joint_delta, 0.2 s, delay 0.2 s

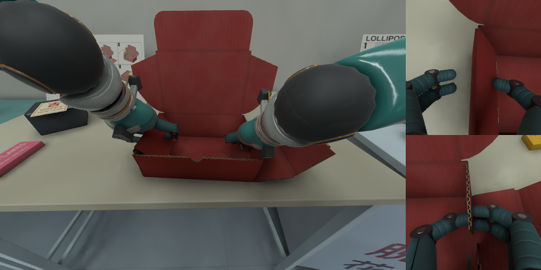R joints 75 47 -91 119 -161 81 16, 480 -115 23, 69 -2 -72, -3 -100 0, 0, tips 0 -10 129, 12 5 130, -12 5 130. L joints 93 53 -105 121 -145 63 18, 476 122 43, 57 -6 -82, -6 -100 3, 53, tips 0 37 132, 12 -32 132, -12 -33 132. Torso joints 475. Base. Head 0 35. Camera 195 0 244, 82 0 -57, 0 -100 0

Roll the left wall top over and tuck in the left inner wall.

R496497496499482506508500t500512494i500491493m500485490 L493477499486494524510479t500497500i500520499m500520499 B500500500
